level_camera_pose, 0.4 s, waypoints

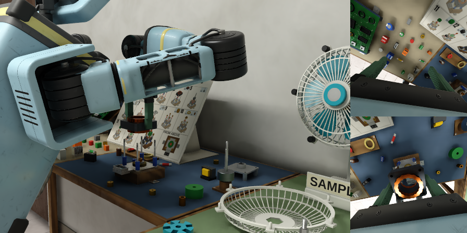R -100 211 1129, 0 100 0, 66 0 -75, 78. L -340 200 1467, 0 100 0, 88 0 -48, 110. Base. Camera 371, 0 17 99, 100 -1 0
R475553532500600500566500425078 L415550617500600500588500452110 B500500500

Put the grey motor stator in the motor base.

R475558532501600500566500425068
